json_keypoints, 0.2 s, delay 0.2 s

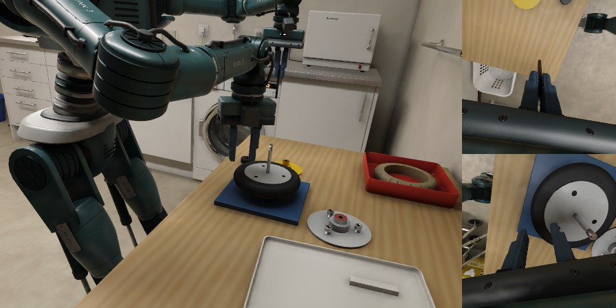R 394 -91 105, -1 0 -100, 93 37 -1, 33. L 440 237 234, 0 -1 -100, -99 10 0, 5. Base. Camera 477 -728 371, -15 91 -38, 98 19 6
{"right": {"points": [395.2, -90.6, 224.9, 369.8, -100.9, 105.1, 419.0, -81.1, 104.7]}, "left": {"points": [439.9, 238.4, 354.5, 426.9, 238.4, 234.5, 452.1, 235.9, 234.5]}, "base": [0.0, 0.0, 0.000]}

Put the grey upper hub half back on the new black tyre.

{"right": {"points": [446.6, -106.0, 272.2, 412.0, -111.1, 152.4, 479.6, -102.8, 151.9]}, "left": {"points": [439.6, 238.3, 354.6, 429.3, 238.1, 234.7, 449.2, 236.1, 234.6]}}
